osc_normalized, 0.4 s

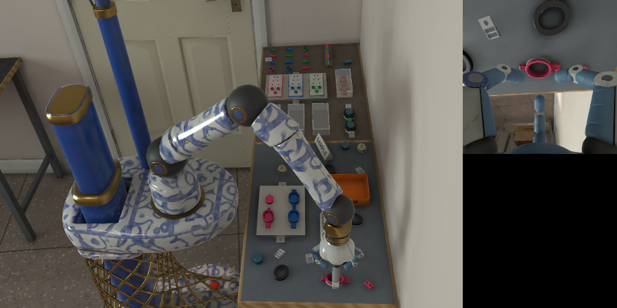R 508 -190 805, -1 0 -100, 83 -56 -1, 47, tips 0 -32 132, 28 16 132, -27 15 132. Base. Camera 447 -1066 2035, -14 73 -67, 99 10 -11

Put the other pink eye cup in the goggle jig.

[-0.001, 0.026, -0.086, 0.000, 0.001, -0.014, 0.34, 0.000, 0.000, 0.000, 0.000, 0.000, 0.000, 0.000, 0.000, 0.000, 0.000, 0.000, 0.000]
